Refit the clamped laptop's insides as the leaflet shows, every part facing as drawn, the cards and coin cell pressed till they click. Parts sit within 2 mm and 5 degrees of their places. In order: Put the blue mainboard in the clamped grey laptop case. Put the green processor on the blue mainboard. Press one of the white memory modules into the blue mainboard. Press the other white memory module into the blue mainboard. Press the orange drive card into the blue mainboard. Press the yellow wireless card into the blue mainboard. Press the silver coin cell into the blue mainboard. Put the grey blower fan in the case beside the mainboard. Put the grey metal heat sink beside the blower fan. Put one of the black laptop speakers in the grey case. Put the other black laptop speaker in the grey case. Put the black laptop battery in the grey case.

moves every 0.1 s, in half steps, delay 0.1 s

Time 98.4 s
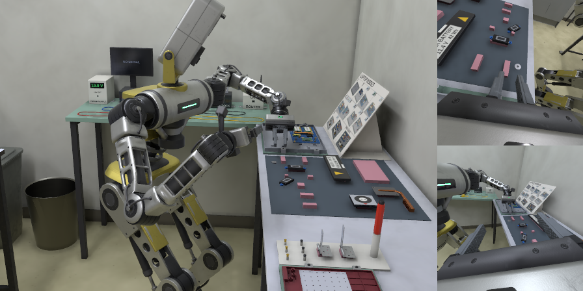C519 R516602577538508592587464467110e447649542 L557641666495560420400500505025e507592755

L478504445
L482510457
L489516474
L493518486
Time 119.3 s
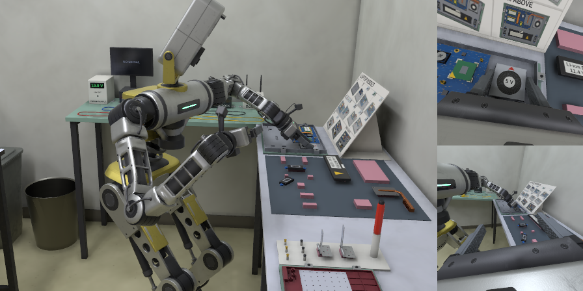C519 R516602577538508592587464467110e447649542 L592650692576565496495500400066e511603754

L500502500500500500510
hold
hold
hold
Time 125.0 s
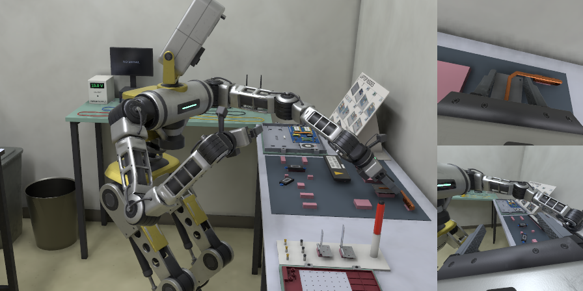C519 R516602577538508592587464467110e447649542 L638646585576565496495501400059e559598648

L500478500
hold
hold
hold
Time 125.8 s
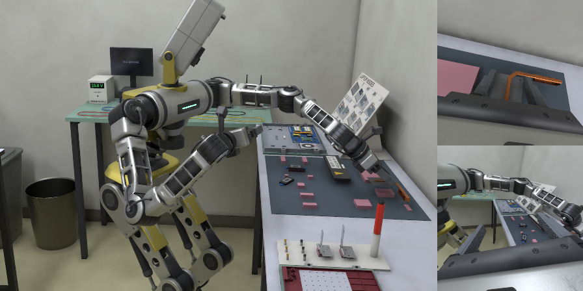C519 R516602577538508592587464467110e447649542 L634642590576565496494501400059e562594655

L443498587
L445500595e512480606
L449500600e503480609
L452498603e495484607
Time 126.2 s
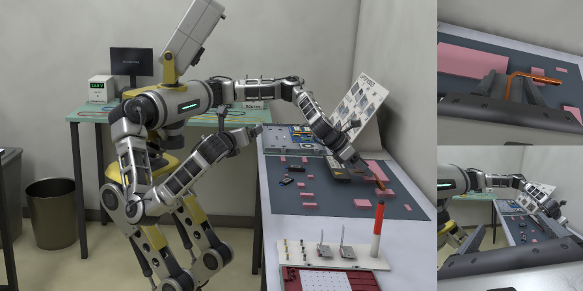C519 R516602577538508592587464467110e447649542 L622642609576565496494500400059e567589677

L456498605
L460498605
L464498607
L466498607
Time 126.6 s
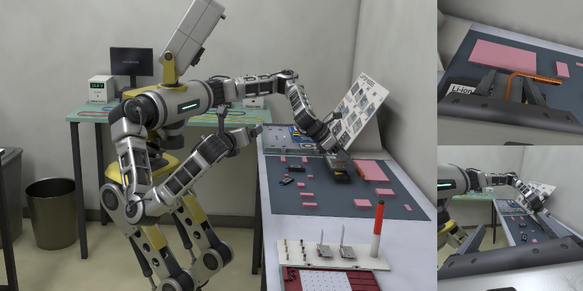C519 R516602577538508592587464467110e447649542 L614641629576565496494500400059e565587700

L470496609
L471498610
L474498610
L477498609
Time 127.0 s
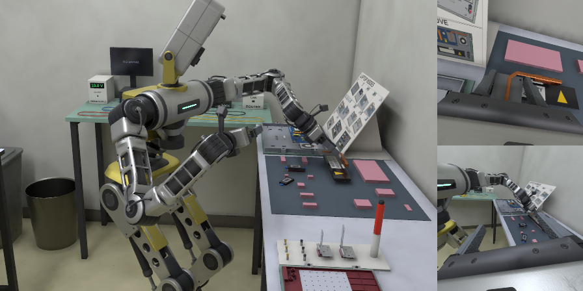C519 R516602577538508592587464467110e447649542 L607641652576565496494501400059e554591724

L479496610
L480496611
L483498611e386540569
L486498610e383540555
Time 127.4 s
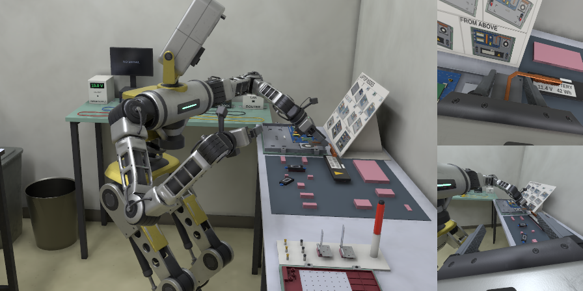C519 R516602577538508592587464467110e447649542 L602640678576565496494501400059e533598744

L487498608e386538540
L490498603
L494500594
L497500582
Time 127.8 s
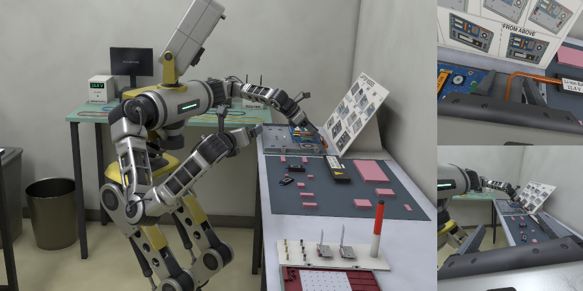C519 R516602577538508592587464467110e447649542 L599640698576565496494500400059e509605754

L499508564500498500500
L498518547
L499520528
L500518512
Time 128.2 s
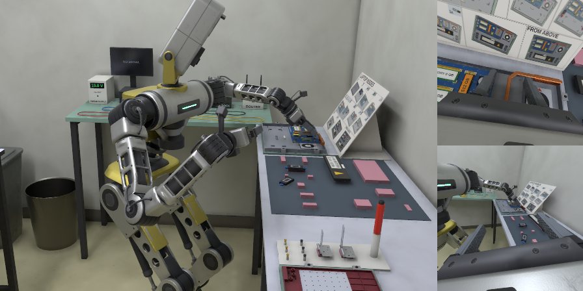C519 R516602577538508592587464467110e447649542 L599642713576565497495500400059e498606755

L501514503e498508499
L500508500
L500502500
hold
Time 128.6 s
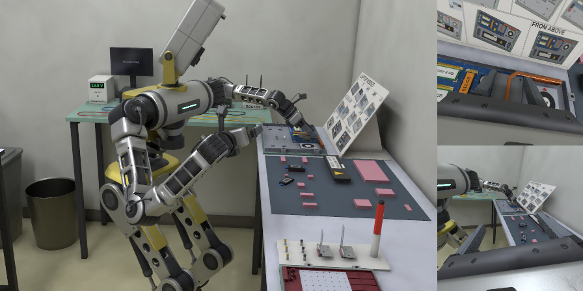C519 R516602577538508592587464467110e447649542 L599644714576565497495501400059e497607755

hold
L500502500
L500506500
L500508500
L500510500
L500510500
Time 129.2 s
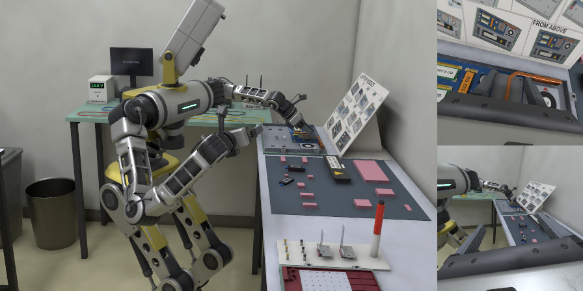C519 R516602577538508592587464467110e447649542 L599645714576565497495500400059e497607755

L500510500
L498508499
L500506500
L500504500
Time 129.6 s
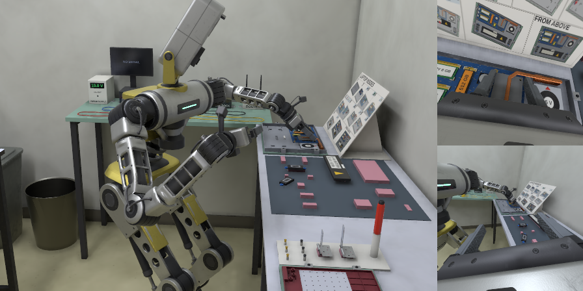C519 R516602577538508592587464467110e447649542 L599647714576565497495500400059e497607755

hold
hold
L500502500500500500510
L500502500500500500504
hold
